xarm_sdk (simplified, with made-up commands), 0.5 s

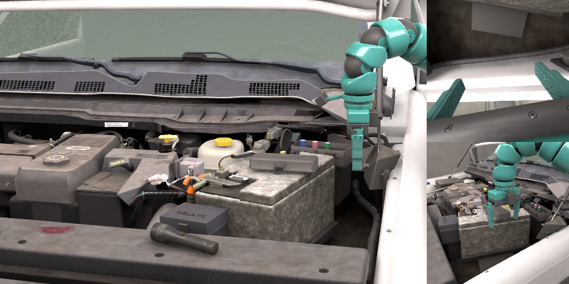R 688 -115 1189, 0 0 -100, 0 -100 0, 110. Camera 719 1493 1657, 18 -95 -26, -98 -18 -3
arm.set_servo_cartesian([688.5, -115.0, 1188.8, -179.9, 0.1, 0.0])
arm.set_gripper_position(850)

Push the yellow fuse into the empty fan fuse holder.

arm.set_servo_cartesian([709.5, -135.6, 1194.4, -180.4, -2.7, -3.3])
arm.set_gripper_position(541)
